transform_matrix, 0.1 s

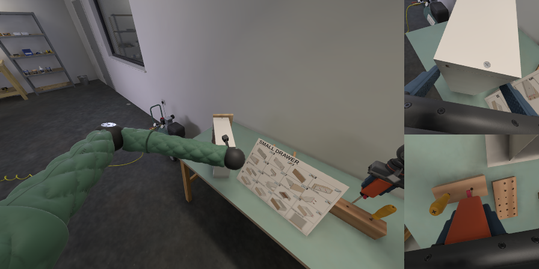R 478 -742 237, 0 0 -100, 71 70 0, 42. L 679 -131 246, 75 0 -66, 0 -100 0, 110. Base. Camera 147 -9 803, 78 0 -62, 0 -100 -1
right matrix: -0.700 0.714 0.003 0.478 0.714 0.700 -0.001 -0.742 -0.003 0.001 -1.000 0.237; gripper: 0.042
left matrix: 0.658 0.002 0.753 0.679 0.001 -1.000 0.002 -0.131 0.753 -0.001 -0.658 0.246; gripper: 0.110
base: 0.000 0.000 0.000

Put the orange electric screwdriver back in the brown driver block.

right matrix: -0.701 0.713 0.005 0.477 0.713 0.701 -0.001 -0.741 -0.004 0.003 -1.000 0.233; gripper: 0.032
